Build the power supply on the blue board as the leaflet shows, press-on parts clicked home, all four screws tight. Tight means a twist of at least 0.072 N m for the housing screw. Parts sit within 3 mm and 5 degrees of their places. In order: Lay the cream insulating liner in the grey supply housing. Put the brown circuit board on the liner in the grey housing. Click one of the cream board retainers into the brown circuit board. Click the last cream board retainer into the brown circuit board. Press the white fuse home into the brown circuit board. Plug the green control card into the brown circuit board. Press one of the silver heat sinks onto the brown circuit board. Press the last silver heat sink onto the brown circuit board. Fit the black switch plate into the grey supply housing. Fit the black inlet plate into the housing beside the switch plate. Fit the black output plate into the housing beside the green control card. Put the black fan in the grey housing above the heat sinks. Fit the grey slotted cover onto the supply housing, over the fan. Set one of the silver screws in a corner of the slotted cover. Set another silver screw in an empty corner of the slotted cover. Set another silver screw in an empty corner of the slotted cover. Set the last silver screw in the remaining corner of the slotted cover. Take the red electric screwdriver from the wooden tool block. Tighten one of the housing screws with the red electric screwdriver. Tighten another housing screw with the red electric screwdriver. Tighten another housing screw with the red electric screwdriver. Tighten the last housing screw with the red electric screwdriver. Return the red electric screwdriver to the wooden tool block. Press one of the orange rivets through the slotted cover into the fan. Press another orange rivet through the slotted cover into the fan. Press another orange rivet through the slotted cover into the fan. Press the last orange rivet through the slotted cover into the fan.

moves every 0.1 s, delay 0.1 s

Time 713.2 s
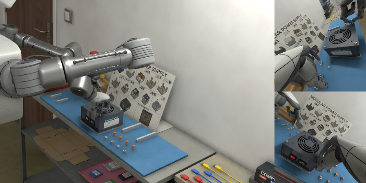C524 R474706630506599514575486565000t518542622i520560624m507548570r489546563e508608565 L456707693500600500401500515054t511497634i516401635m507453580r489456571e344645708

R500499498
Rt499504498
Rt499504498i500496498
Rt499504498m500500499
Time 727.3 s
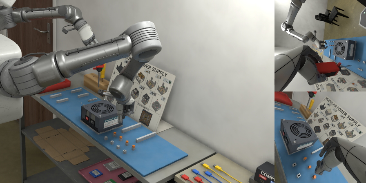C524 R500705618500600501533500594006t517535622i518567624m507547581r489544571e510588540 L464653690562577515478499597036t514478634i524425636m506426636r489426631e344624710

L518499468500508499500t502466489e528506500
L513505476500506499500t502466489e520508500
L507512486t502466489e512509499
L501517494t502466489
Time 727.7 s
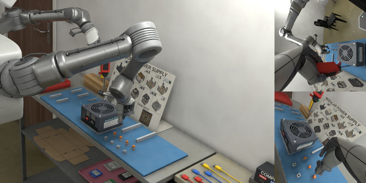C524 R500705618500600501533500594006t517535622i518567624m507547581r489544571e510588540 L472654676563577508489499599036t514478634i524425636m506425636r489426631e354626709

L498512498t502466489
L498504500t502466489
Lt502466489r500506498
Lt502466489
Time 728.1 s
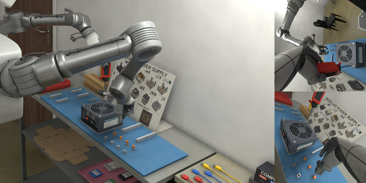C524 R500705618500600501533500594006t517535622i518567624m507547581r489544571e510588540 L473659675564577507489500599036t514478634i524425636m506426636r489426631e355628709

Lt502466489
Lt502466489r500505499
Lt502466489
Lt501466489
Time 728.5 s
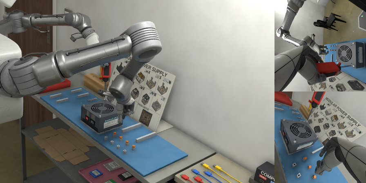C524 R500705618500600501533500594006t517535622i518567624m507547581r489544571e510588540 L473659675564577507489500599036t514478634i524425636m506426636r489426631e355628709

Lt501466489
L498498499t501466489
Lt501466489
Lt501466489
Lt501466489
Lt501466489
L499500499500501499500t501466489
L498503499501502499500t501466489
L498505499t501466489
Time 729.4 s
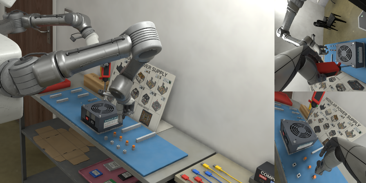C524 R500705618500600501533500594006t517535622i518567624m507547581r489544571e510588540 L473659675564576507490500599036t514478634i524425636m506426636r489426631e355629709

L499505499501501499500t501466489
L499503499t501466489
L499502499t501466489
L498502498t501466489r501506498
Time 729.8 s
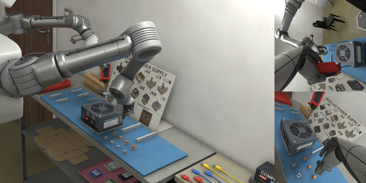C524 R500705618500600501533500594006t517535622i518567624m507547581r489544571e510588540 L473662675565576507491499600036t514478634i524425636m506426636r489426631e355630709

L498502498t501466489
L499502499t501466489
L499503499t501466489
Lt501466490i499518495r500505499
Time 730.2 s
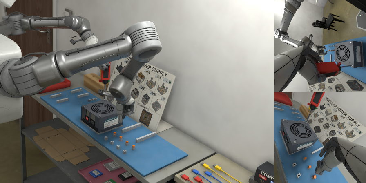C524 R500704618500600501533499594006t517535622i518567624m507547581r489544571e510588540 L472663675565575507491498600036t514478634i524426635m506426635r489426631e354631709

Lt501466490m500510497
L500503499t500466490
Lt500466490
Lt500466490
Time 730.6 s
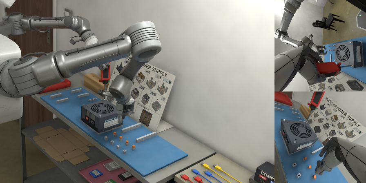C524 R500705618500600501533499594006t517535622i518567624m507547581r489544571e510588540 L472663675565575507491498600036t514478634i525426635m506426635r489426631e354631709

Lt500466490
Lt500466490
Lt500466490
Lt500466490
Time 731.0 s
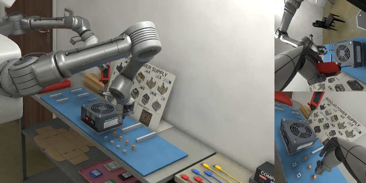C524 R500705618500600501533499594006t517535622i518567624m507547581r489544571e510588540 L472663675565575507491498600036t514478634i525426635m506426635r489426631e354631709

L500503500t500466490
Lt500466490
L499503499t500466490
Lt500466490
